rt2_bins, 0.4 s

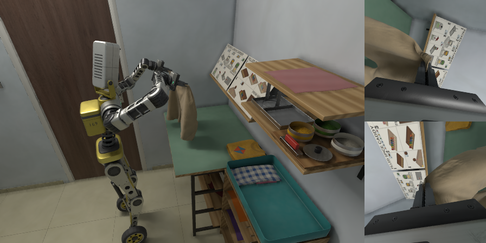R 546 -36 1295, 91 7 -41, -41 -3 -91, 4. L 544 273 1296, 91 -6 -41, 41 -3 91, 4. Base. Camera 72 -1263 1826, 28 80 -53, 93 -36 -5

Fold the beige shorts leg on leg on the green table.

0 128 128 128 128 128 128 243 128 128 128 128 128 128 244 128 128 128
